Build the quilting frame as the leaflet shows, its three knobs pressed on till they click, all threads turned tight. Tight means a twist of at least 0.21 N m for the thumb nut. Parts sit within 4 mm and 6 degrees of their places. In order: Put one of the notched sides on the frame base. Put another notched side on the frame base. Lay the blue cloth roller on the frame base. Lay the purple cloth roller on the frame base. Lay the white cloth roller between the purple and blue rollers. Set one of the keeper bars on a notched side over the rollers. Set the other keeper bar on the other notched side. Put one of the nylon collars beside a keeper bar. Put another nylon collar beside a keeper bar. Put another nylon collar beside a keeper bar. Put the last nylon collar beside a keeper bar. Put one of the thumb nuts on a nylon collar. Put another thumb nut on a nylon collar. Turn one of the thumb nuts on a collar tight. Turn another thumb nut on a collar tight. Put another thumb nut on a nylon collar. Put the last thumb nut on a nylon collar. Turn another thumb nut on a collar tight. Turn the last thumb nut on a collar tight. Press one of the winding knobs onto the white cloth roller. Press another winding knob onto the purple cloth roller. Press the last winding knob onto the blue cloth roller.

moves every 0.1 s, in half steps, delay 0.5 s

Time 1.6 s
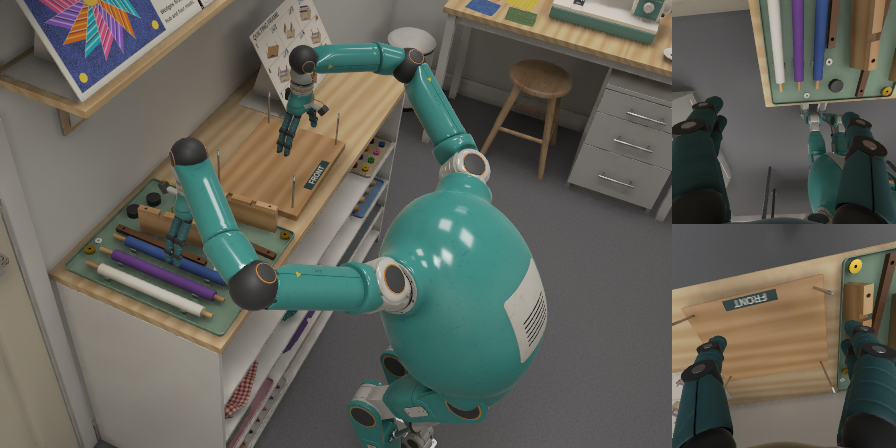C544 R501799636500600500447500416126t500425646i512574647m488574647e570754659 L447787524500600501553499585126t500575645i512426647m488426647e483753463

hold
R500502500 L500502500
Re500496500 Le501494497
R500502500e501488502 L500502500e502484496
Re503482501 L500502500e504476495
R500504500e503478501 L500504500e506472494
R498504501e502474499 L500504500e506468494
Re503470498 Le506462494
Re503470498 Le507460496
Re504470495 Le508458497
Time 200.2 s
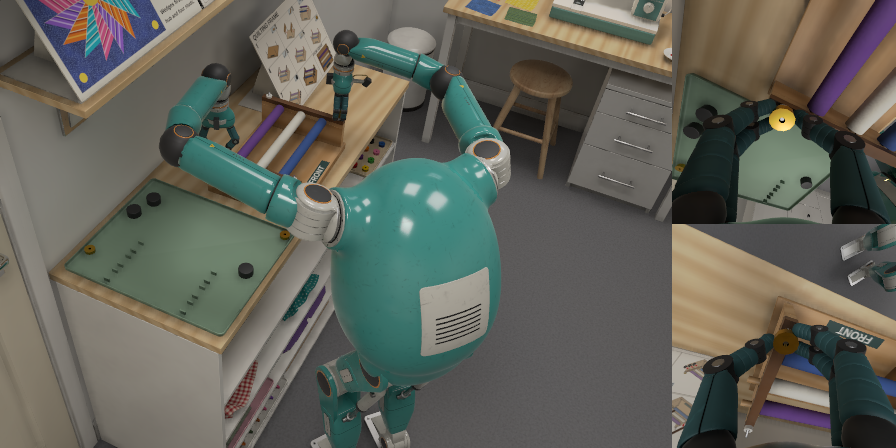C544 R531817690500600501478501402017t500483645i512517646m488517647e599768663 L446815637500600500598500482017t500517645i512483647m488483646e435756563

R500500500498604501500 L497500499499602498500
R498500501500566500500 L498500501499566498500
R498500501500524500500 L498500501500524500500t500489495i500508497m500508497
Lt500491497i500506498m500506498
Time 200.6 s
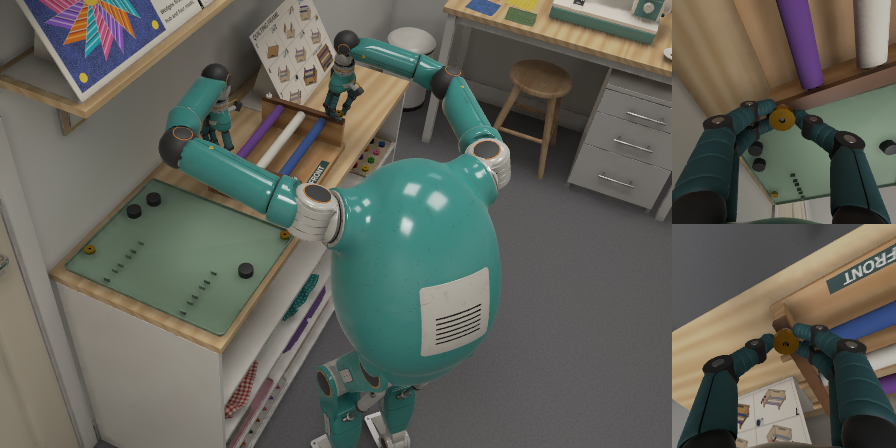C544 R531817690501600501414501450017t500483645i512517646m488517647e600768663 L446815637499600500554500416017t500517645i512483647m488483646e435757563

hold
Rt500509497i500494498m500492497 Lt500493498i500505499m500505499
R498500501500494500500t500503499i500498499m500497499 L500500500500496500500t500497499i500502499m500502499
R498500501500484500500t500499500i500501500m500501500 L500500500500486500500t500501500i500499500m500499500e502492499
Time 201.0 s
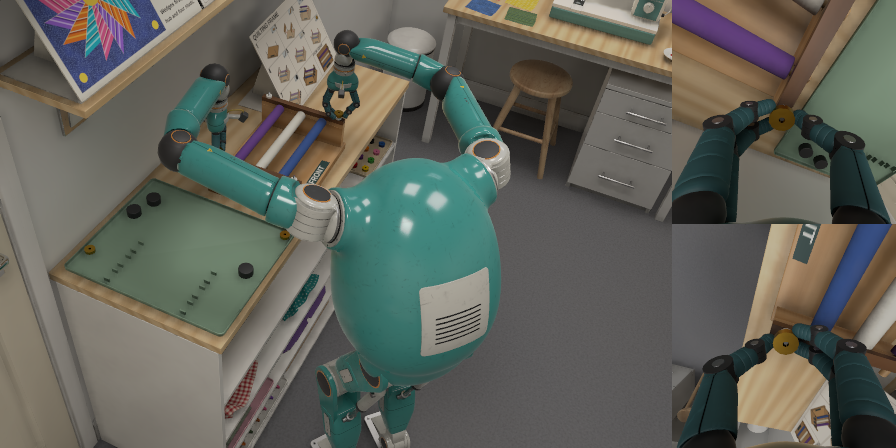C544 R531817689501600500400501507017t500483645i512517646m488517647e599768663 L446815637500600500498500400017t500517645i512483647m488483646e435758563

R499500503500450500500t500498500i500502500m500502500 L500500500500452500500t500502500i500498500m500498500
R499500503501416502500t500497500i500503500m500504500 L501500502500416500500t500503500i500497500m500497500
R500502500500398500500t500496500i500504500m500505500 L501500502500398500500t500504500i500496500m500496500
R498500501502396499500t500496499i500505500m500505500 L501500502500396500500t500505500i500495500m500496500
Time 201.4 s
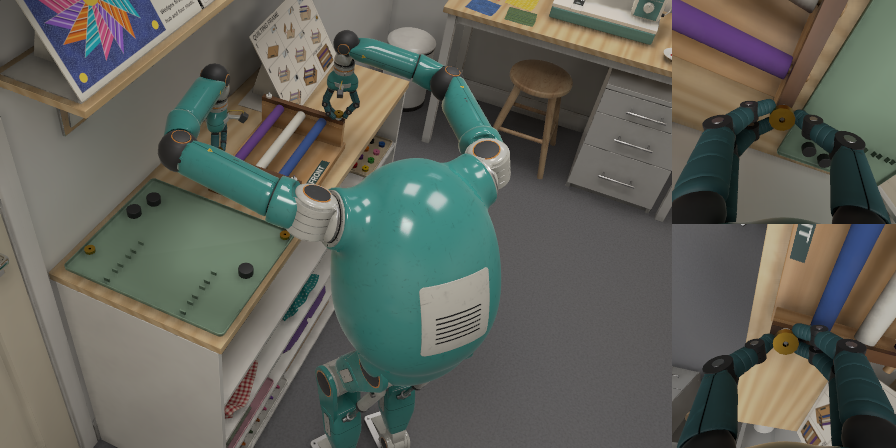C544 R531817689501600500400501506018t500482646i512517646m488517647e599768663 L446815637500600500499500400018t500518646i512483647m488483647e435758563

R498500501500396500500i500503501 L503500501500398500500i500497500e502490499
R498500501500396500500t500498500 L503500501500396500500
R501500502500396500500 L500500500501396502500
R498498501500394500500 L498500501501396502500
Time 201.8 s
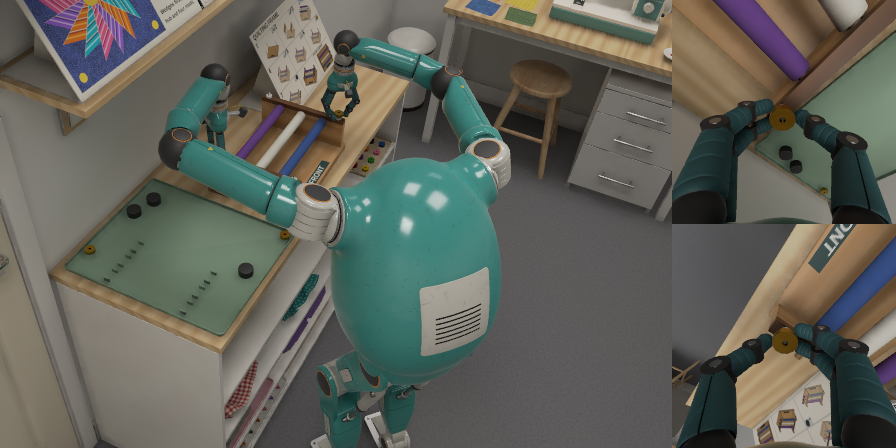C544 R531817690500600500411500454025t500478646i512520646m488520647e599768663 L446815637500600500550500413025t500521646i512480647m488480647e435757563

R497500499500394500500 L500500500500396500500
R497500499502394499500 L501500502500396500500e504488502
R500500500502396499500 L499500503500396500500
R499500498500396500500 L499498503500396500500
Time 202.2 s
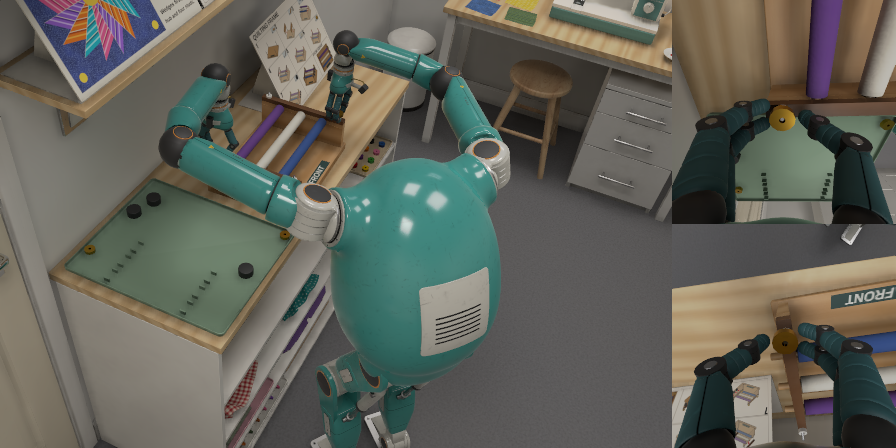C544 R531817690500600501469501405031t500475645i512523647m488524647e599768663 L446815637500600500596500473031t500525646i512477647m488477647e435756563

R499500498500396500500 L500502500500396500500
R497500499500396500500 L498500501501396502500
R499500498500394500500 L498500501500396500500
R499500498500396500500 L498500501500396500500e504488502
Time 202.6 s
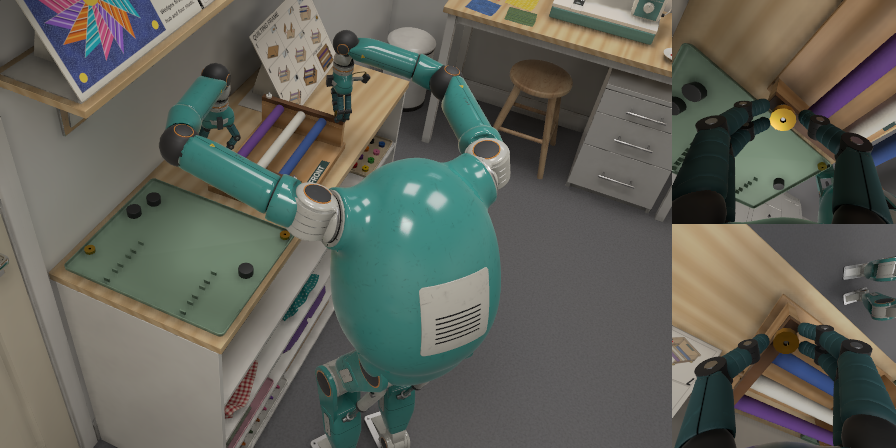C544 R530817690500600501554501416031t500475646i512523647m488524647e599768663 L446815637500600500582500557031t500525646i512477647m488477647e436754563

R500500500500396500500 L497500499500396500500
R502500499500394500500 L497498499500396500500
R501500497500394500500 L499500498500396500500
R502500499500396500500 L500500500500396500500
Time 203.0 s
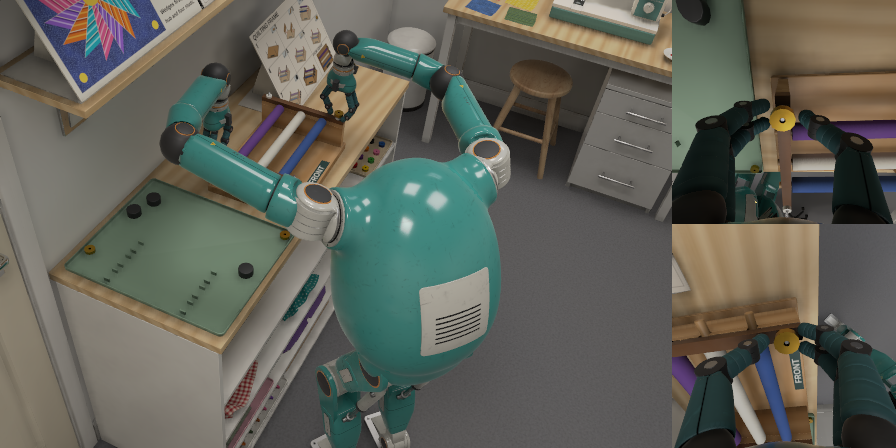C544 R530817690499600501595501469031t500475646i512523647m488524647e599768663 L446815637500600500528500596031t500525646i512477647m488477647e436754564

R502500499500396500500 L499500498498396501500
R502500499500396500500 L499500498498396501500e504488502
R500500500500396500500 L499500498501396502500
R500500500500396500500 L499500498501396502500
